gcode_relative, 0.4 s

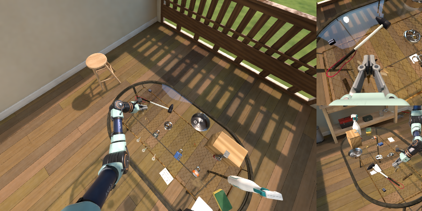R 311 371 85, 69 -9 -71, -13 -99 0, 1. Base. Camera 231 50 842, 21 34 -92, 85 -53 0

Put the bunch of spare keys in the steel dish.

G91 G1 X68.2 Y-65.8 Z9.3 A0.0 B0.0 C0.0 S0.0
